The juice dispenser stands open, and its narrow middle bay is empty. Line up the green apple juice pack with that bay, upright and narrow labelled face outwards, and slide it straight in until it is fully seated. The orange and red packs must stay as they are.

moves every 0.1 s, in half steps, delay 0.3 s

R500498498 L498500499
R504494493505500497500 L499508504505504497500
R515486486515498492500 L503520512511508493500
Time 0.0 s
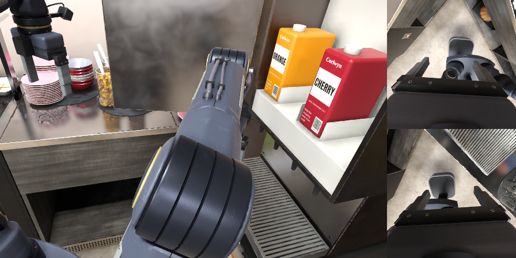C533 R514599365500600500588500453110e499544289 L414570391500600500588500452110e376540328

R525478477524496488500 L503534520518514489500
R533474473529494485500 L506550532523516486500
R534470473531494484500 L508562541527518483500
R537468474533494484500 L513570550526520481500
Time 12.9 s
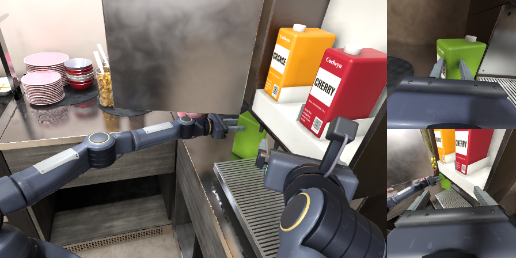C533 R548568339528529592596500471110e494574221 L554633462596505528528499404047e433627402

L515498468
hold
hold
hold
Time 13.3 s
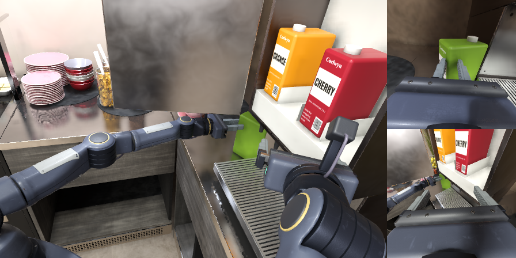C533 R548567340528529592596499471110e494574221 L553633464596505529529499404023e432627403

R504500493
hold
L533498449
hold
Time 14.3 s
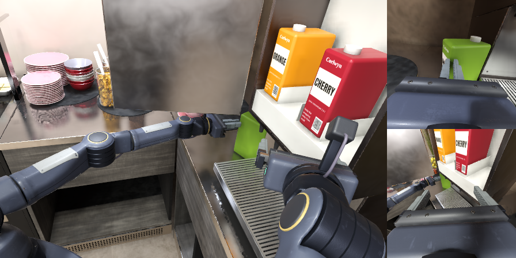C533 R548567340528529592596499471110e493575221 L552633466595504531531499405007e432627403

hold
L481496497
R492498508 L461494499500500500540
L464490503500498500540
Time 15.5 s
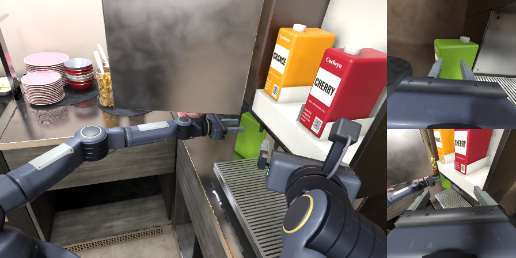C533 R549568339528529592596500471110e494574221 L552632459596505528528500404059e425625407

hold
hold
hold
L510496500
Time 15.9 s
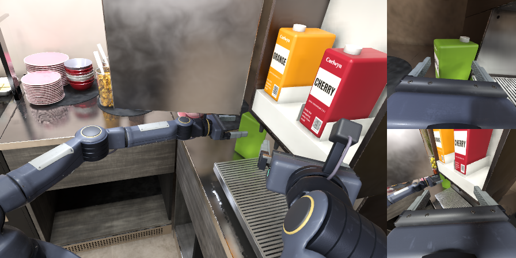C533 R549568339528529592596500471110e494574221 L552632458596505528528500404110e425624407

L522496499502500500500
L528498497
L520498499
L515498492500500498500
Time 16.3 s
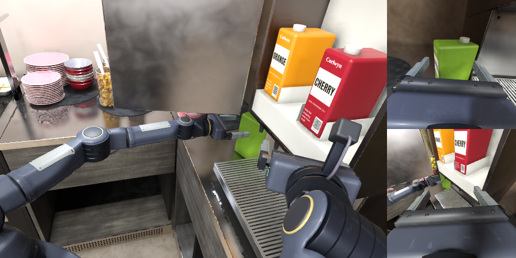C533 R549568339528529592596500471110e494574221 L555631458596505527527500404110e430625405

L511496487
L508498482
L501498479
L493498471
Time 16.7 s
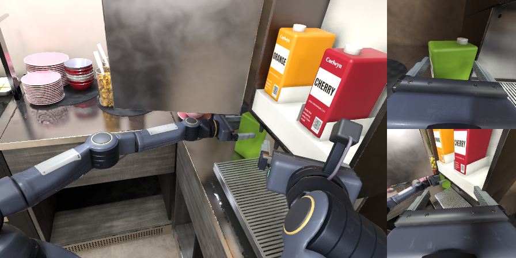C533 R549568339528529592596500471110e494574221 L559631457596505527527500404110e436625400

L487498464
R497498497 L485498458
L486498452
L494498444
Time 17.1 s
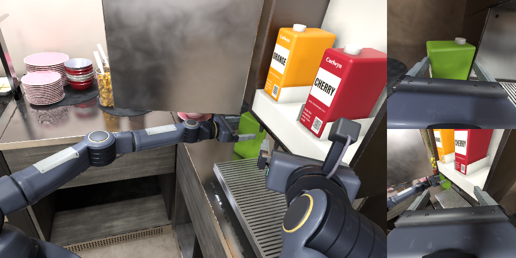C533 R549568339527529592596500471110e494575221 L557631455595504530530500405110e430625405

L501498438
L510498434
L521498429
L531498424
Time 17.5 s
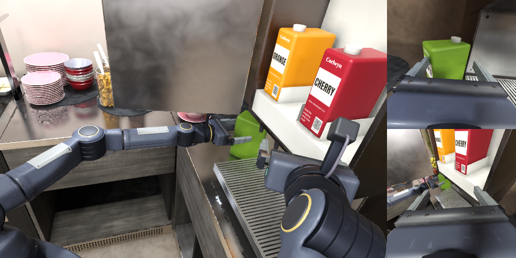C533 R548568340528529592596500471110e494575221 L552631450594504533533500406110e422625409

L537498425
L532498447500516502500
L524500473502512501500
L516500500503502503500
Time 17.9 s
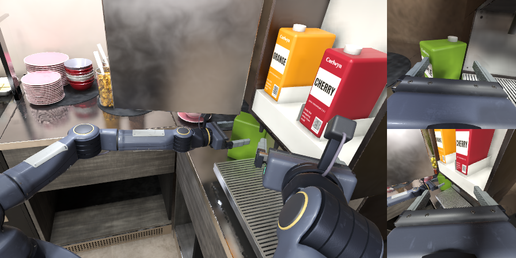C533 R548567340528529592596499471110e494575221 L550631446593504538538499407110e419625411

L511498518500492502500
L504498526500490502500
L496498526502490501500
R494498501 L491498521502494500500e500506498
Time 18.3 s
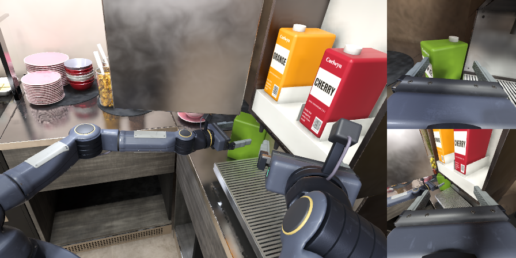C533 R549568338528529591596500471110e493574221 L551631448589505545545499411110e422624410

L492498508500498500500e498508500
hold
hold
R497498497
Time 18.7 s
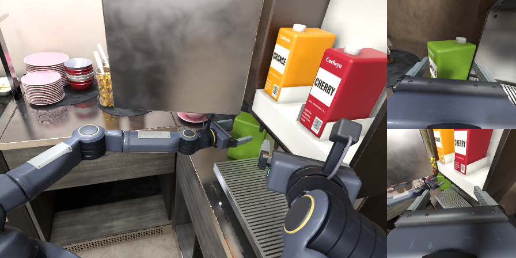C533 R549568339527529592596500471110e494574221 L551632452586505550550500413110e423625409

hold
R497498497 L500498494
L501498487
L505498480
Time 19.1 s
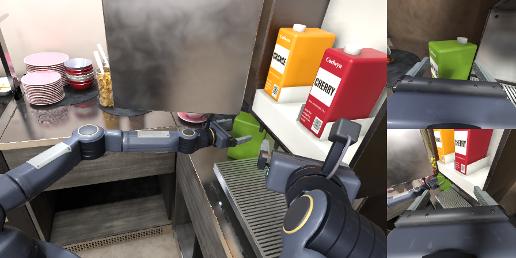C533 R549568339528529592596500471110e494574221 L551631452587505550550500413110e423625409

L509498479
L509498479
L507498478
L504498468500504500500
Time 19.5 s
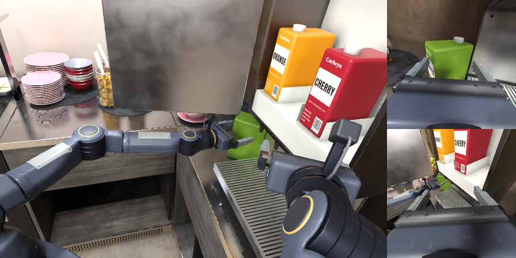C533 R549568339528529592596500471110e494574221 L552631449587505550550500413110e424624408

L498498457500510500500
L494498450500514500500
L495498446500516500500
L497498445500518500500
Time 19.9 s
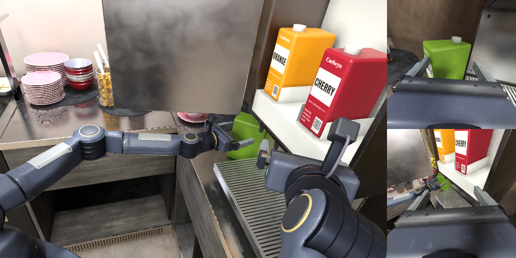C533 R548568339528529592596500471110e494574221 L551631446586505551551500414110e423624409

L499498445502518500500e484506508
R500500500 L499498445502518501500e484504508
L501498446500518502500
R500498498 L503498446500520500500
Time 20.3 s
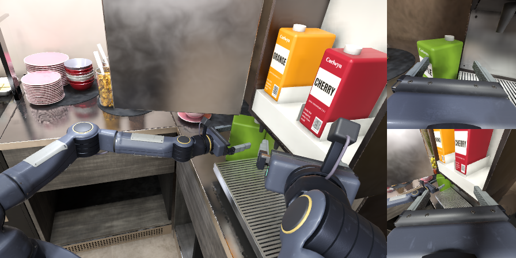C533 R548568339528529592596500471110e494575221 L547631438589504545546499411110e417625412

L505498445500520500500
L507498453500518502500
L503498479
L499498502
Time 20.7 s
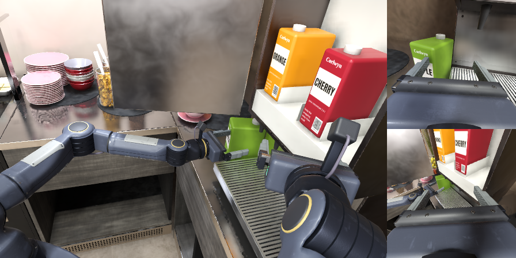C533 R548567339528529592596500471110e494575221 L545631429592504539539499408110e414625413

L496498516502508500500
L493498522
L494498516
R498498499 L494498508
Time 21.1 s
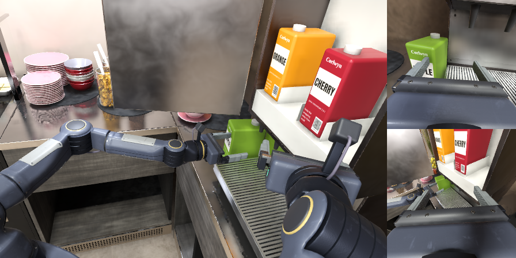C533 R549568339528529592596500471110e494575221 L545631428594505534535500406110e412624414

R497498497
hold
hold
R496498499
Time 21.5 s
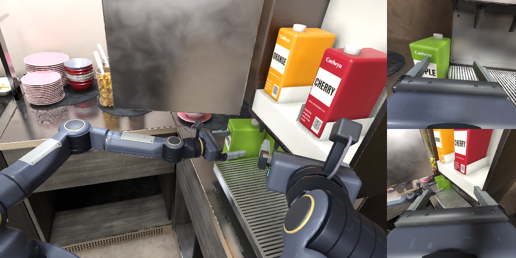C533 R549568339527529592596500471110e494575221 L544631431594505533533500406110e410624414

L496498501
L491502513499506502500
L484508527497510505500
L478512536498514507500
L477514541498516507500
L476514543498516507500
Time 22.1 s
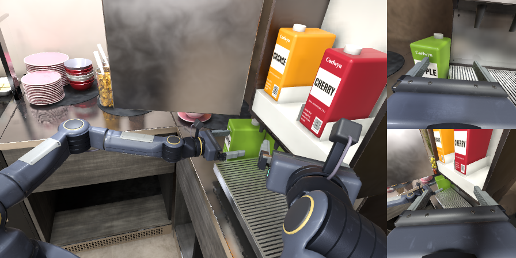C533 R549568339528529592596500471110e494575221 L543632433595506531531500405110e408622415

L479512540498516509500
L495510536500514508500
L515510533500512506500
L536508522
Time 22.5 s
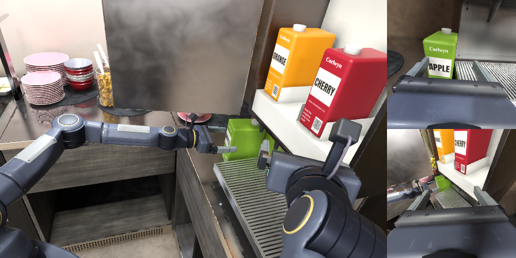C533 R549568339528529592596500471110e494575221 L539636441597512519519500402110e405618416

L550502512
L557500504500500500500
L555500505500500500485
L547500505
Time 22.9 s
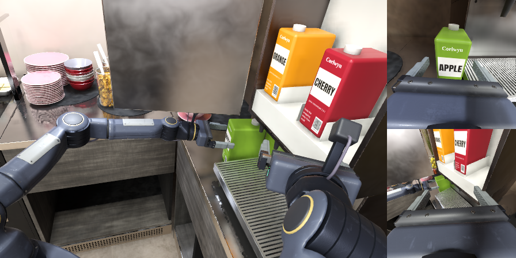C533 R549568339528529592596500471110e494575221 L544638448598516512512500401110e416618412

L534498504
L515498500
hold
hold
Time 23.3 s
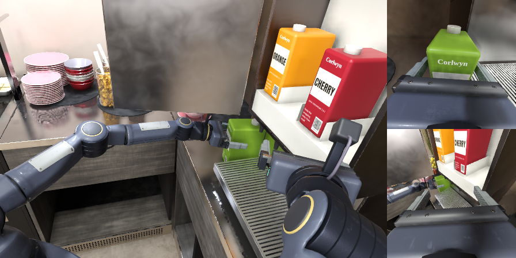C533 R549568339528529592596500471110e494575221 L555638449598516512512500401110e430621404

L496496501500500500460
L498496500500500500460
L498498499500500500460
L497498497500500500490
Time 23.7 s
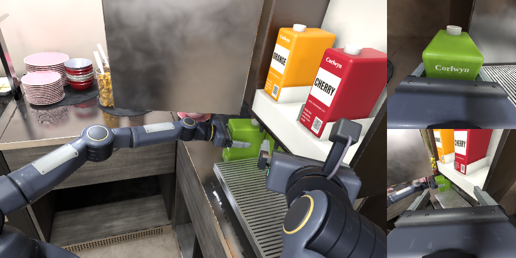C533 R549568339528529592596500471110e494575221 L557638449598516512512500401088e431621404

L498496499500500500490
L498492499500500500490
L498486499
L493476498
L489466497
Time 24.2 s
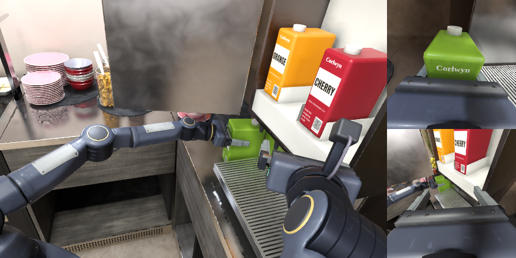C533 R549568339528529592596500471110e494575221 L557638449598516512512500401078e431621404

L487458497
L485458500
L485466500500500494500
L489476499
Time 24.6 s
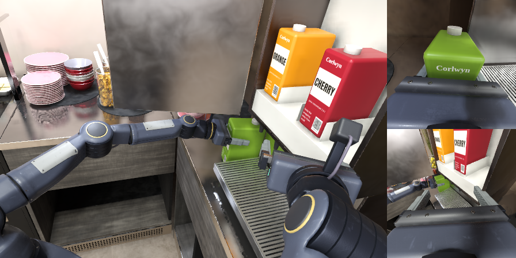C533 R549568339528529592596500471110e493575221 L556635449598518512512500401078e429617405

hold
L497486497
hold
L496488499500500494500
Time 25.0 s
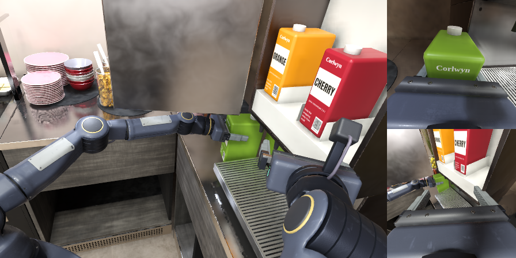C533 R549568339528529592596500471110e493575221 L554632449598517512512499401078e427615406

L496488499
L496490499501500496500
hold
L489490497
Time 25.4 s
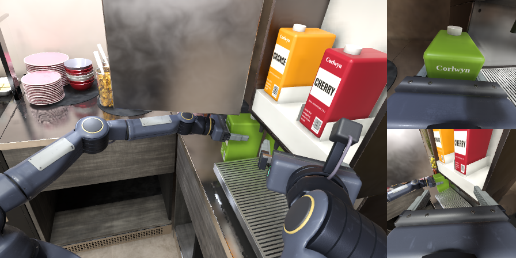C533 R549568339528529592596500471110e493575221 L554632449598516512512499401078e427616406

L481490499503500497500
L476488502
L474488502501500496500
L465490500
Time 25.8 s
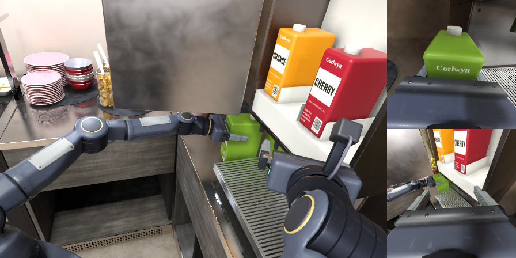C533 R549568339528529592596500471110e493575221 L553632449598516512512500401078e425615407

L449490502
L431488503
L418490502
L411490499
